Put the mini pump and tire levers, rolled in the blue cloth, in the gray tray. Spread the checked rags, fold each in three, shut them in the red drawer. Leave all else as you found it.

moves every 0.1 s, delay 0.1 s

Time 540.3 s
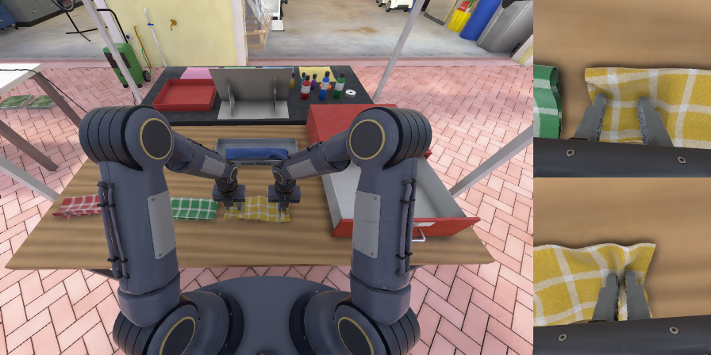C552 R517673344500600500600500496008e549552307 L469673346500600501600500497040e451550305 E500552

L496503499500500500506
L496502499
L495502499
hold
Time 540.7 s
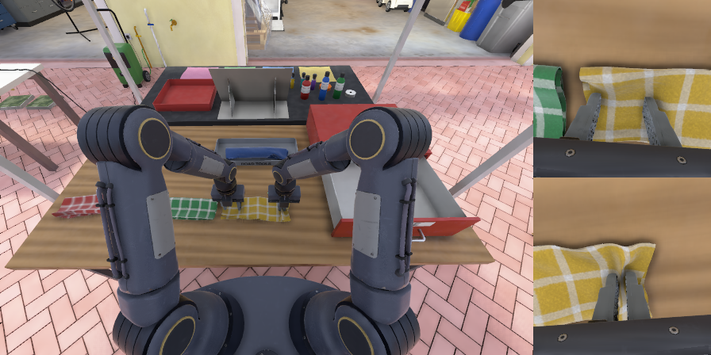C552 R517673344500600500600500496008e549552307 L468673346500600500600500496046e450550305 E500552

hold
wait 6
L499503498500500501500
hold
L499502499500500501500
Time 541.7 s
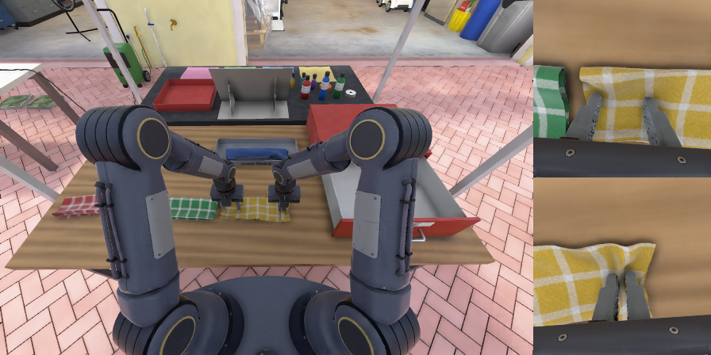C552 R517673344500600500600500496008e549552307 L467673346499600501600501496046e450550305 E500552

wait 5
L499503498
hold
hold
L499503499499500500494
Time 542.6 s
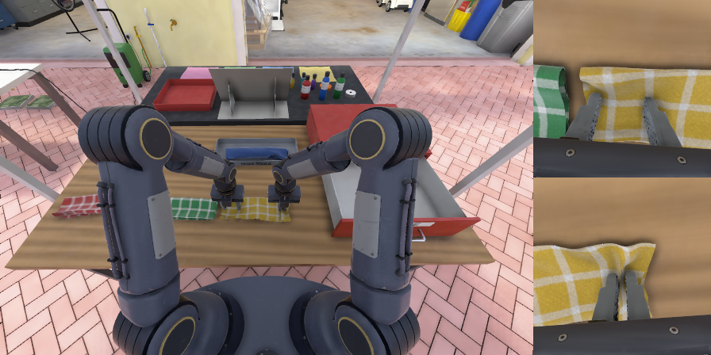C552 R517673344500600500600500496008e549552307 L467673346499600501600501496046e451550305 E500552

L500503499
L501503498500500500490
hold
L502503498500500500494
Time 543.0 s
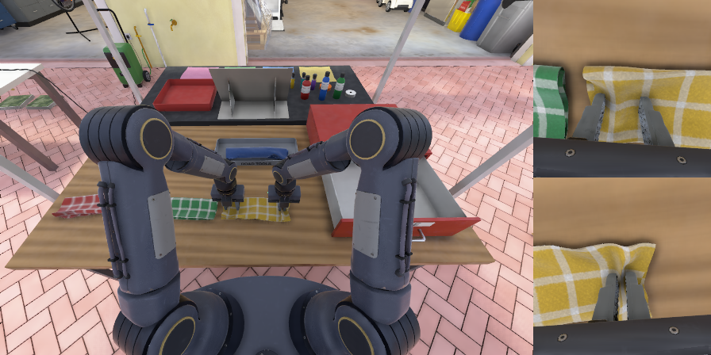C552 R517673344500600500600500496008e549552307 L468673346499600501600502496036e451550305 E500552

hold
L502503499500500500496
L503503499
L503503499500500500494
